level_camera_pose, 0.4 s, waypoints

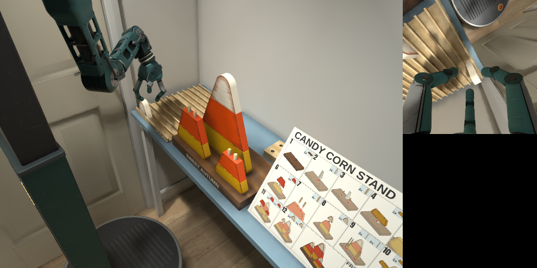R -223 640 1043, -16 98 10, -91 -19 38, 52, tips 0 -35 153, 30 17 152, -30 17 153. Base. Camera 780, -1 63 78, 100 2 0
R444660511484598510409481538052t500500500i500500500m500500500 B500500500

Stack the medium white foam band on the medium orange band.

R436670526483598509410481540052t500501500
